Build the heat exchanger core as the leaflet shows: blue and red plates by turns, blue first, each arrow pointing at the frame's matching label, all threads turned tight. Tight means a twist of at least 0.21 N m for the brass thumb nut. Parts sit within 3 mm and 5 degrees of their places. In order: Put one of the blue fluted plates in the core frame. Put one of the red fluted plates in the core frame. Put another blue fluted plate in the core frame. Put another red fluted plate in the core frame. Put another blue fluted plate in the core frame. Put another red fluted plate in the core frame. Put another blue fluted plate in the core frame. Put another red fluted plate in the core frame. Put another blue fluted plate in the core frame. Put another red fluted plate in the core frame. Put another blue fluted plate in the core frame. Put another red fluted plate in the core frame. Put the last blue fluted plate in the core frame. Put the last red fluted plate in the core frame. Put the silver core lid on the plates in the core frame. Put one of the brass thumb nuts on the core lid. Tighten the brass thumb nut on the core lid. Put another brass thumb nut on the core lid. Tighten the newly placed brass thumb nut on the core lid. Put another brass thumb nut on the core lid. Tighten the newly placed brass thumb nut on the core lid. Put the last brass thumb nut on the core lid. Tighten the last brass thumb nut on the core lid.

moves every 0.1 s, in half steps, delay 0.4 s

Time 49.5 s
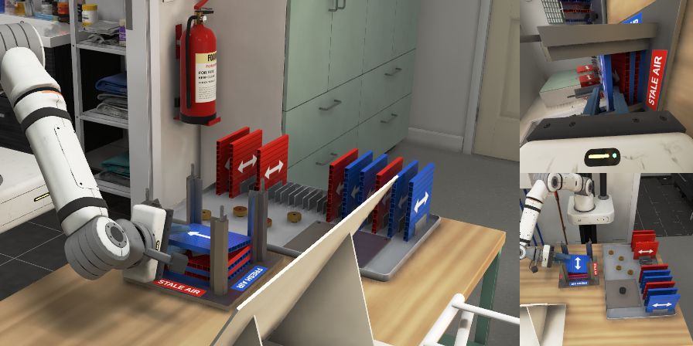C520 R471645555543532584485595471023e401574568

R521382505480488483500
R533386520477486480500
R552410543473482477500
R570438566469480477500
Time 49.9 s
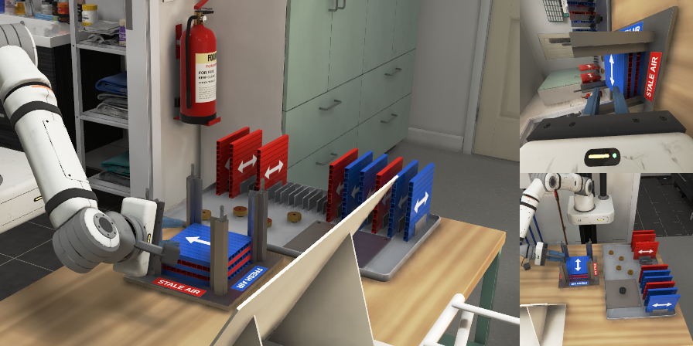C520 R470633549542535584491594466023e399569570

R582470584469478477500
R583490590469476479500
R582502592471476479500
R584504592471476477500
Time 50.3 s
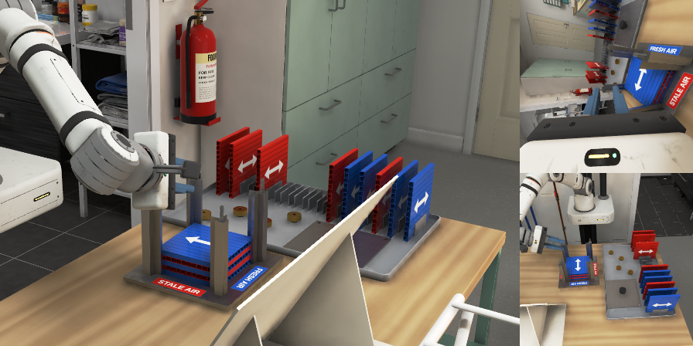C520 R481611558538545581511584447023e401559579

R582508594471476477500
R582510594471476479500
R580512594471476479500
R580514594473476479500
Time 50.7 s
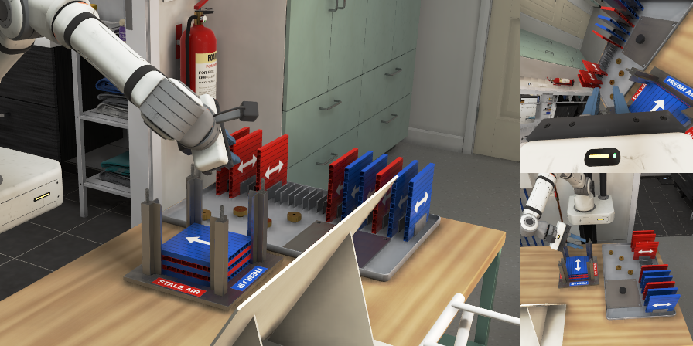C520 R498610577532556576534568435023e410556591

R580516594473476477500
R580518596471474477500
R578518595471474477500
R578520595471474479500
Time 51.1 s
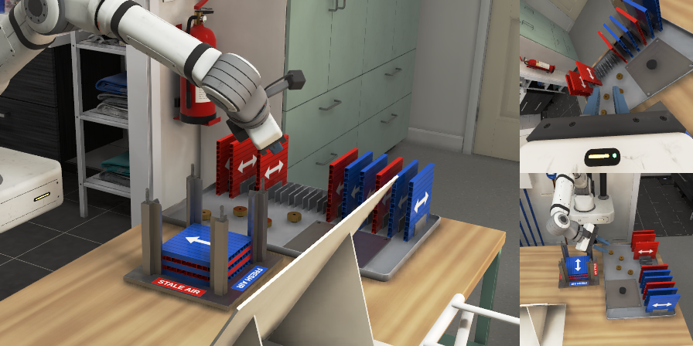C520 R513612594529566570552550431023e419557602

R578520595473474479500
R578522594475474482500
R570524582477476482500
R563526565480480485500
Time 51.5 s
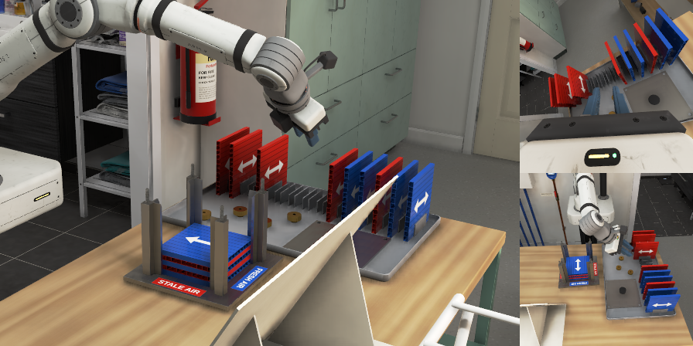C520 R529616614528574561571527435023e428562613

R542524539488486488500
R523522518495494493500
R509512506
hold
